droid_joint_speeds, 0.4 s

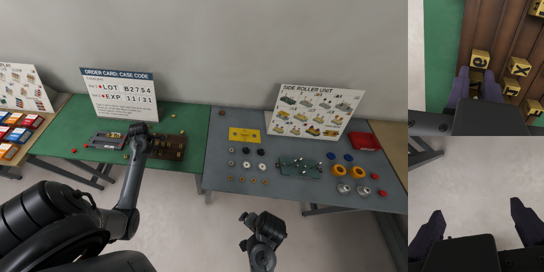R joints -1 10 -36 114 24 -109 13, 350 -100 922, 0 0 -100, 0 -100 0, 94. L joints -5 1 40 107 17 -104 71, 295 510 895, 0 0 -100, 81 59 0, 21. Torso joints 548. Base. Head 42 59. Camera 211 46 1666, 39 35 -85, 67 -74 0

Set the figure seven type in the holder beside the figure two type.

[0.00, 0.00, 0.00, 0.00, 0.00, 0.00, 0.00, 0.00, 0.00, 0.02, -0.01, 0.05, 0.00, -0.06, 0.01, 1.00, 0.000, 0.000, 0.000, 0.000, 0.00, 0.00]
